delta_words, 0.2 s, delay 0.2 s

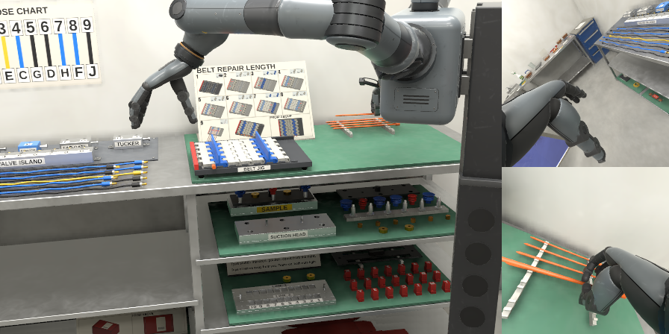R 445 520 2181, -9 99 14, 16 -12 98, 0, tips 17 36 107, 24 53 108, 6 44 70, -13 41 62. L -195 296 1263, 0 100 0, 100 0 4, 96, tips 17 13 122, 29 -106 123, 6 -107 125, -18 -107 121. Base. Camera 598, -1 31 95, 100 3 0

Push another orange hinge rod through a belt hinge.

R left 41 up 34 near 55 tipnear 2 cw 8t500501500i500499499m500500500r500500501 L near 1 B500500500
